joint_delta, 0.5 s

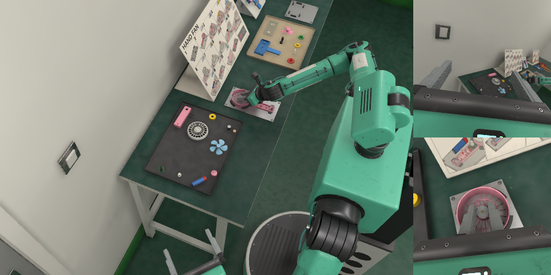R joints 10 68 -45 110 7 -46 -104, 541 -451 33, 71 -14 -69, -19 -98 0, 23. L joints 3 37 52 129 -74 80 -15, 417 418 475, 73 -68 -7, -67 -73 13, 110. Torso joints 716. Base. Camera 252 718 1526, 20 -50 -84, -92 -38 1

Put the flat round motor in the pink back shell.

R504507499507515496495477 L500501502501502501501500 B500500500
